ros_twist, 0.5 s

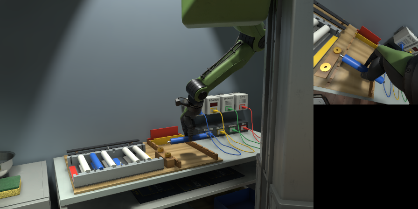R 160 -446 103, -10 10 -99, 43 -89 -13, 10, tips 15 29 124, 15 63 125, 6 44 64, -10 42 57. Base. Camera 66 615 437, 21 -96 -18, -98 -20 -3

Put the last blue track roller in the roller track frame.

twist: {linear: {x: 0.001, y: -0.001, z: 0.000}, angular: {x: 0.00, y: 0.00, z: 0.00}}
gripper: {position: 0.000}
thumb: {thumb_x: 0.000, thumb_y: 0.000, thumb_z: 0.000}
index: {index_x: 0.000, index_y: 0.000, index_z: 0.000}
middle: {middle_x: 0.000, middle_y: 0.002, middle_z: -0.001}
ring: {ring_x: 0.000, ring_y: 0.002, ring_z: -0.002}
cmd_vel: {linear: {x: 0.001, y: 0.000}, angular: {z: 0.044}}
